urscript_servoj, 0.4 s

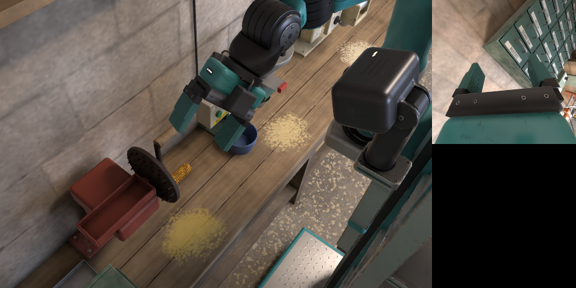R joints -63 0 104 -16 30 -73, 387 351 761, 10 72 -69, -46 -58 -67, 84. Torso joints 800. Camera 120 643 1237, 39 -47 -79, -77 -64 1
servoj([-1.0983, 0.0002, 1.8169, -0.2751, 0.5222, -1.2761])
rq_move(27)
set_torso([0.800])

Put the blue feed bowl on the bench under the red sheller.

servoj([-1.0177, -0.0093, 2.0803, -0.1574, 0.2263, -0.7695])
rq_move(38)
